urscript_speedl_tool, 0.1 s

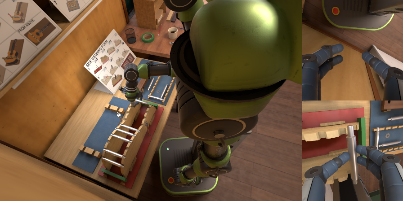R -166 858 584, 9 97 23, 37 -25 90, 10, tips 0 -13 144, 12 14 146, -12 13 147. L 126 1186 176, 0 100 0, 100 0 4, 34, tips 0 26 146, 12 -25 147, -12 -25 147. Base. Camera 1846, -8 83 56, 99 10 0

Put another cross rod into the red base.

speedl(in_tool([-0.019, -0.205, -0.130, 0.20, 0.03, 0.00]), a=5) # right
rq_move(255) # right
set_thumb([0.000, 0.000, 0.000]) # right
set_index([0.000, 0.000, 0.000]) # right
set_middle([0.000, 0.000, 0.000]) # right
speedl(in_tool([0.000, 0.000, 0.000, 0.00, 0.00, 0.00]), a=5) # left
rq_move(186) # left
set_thumb([0.000, 0.000, 0.000]) # left
set_index([0.000, 0.000, 0.000]) # left
set_middle([0.000, 0.000, 0.000]) # left
set_base([0.000, 0.000, 0.00])
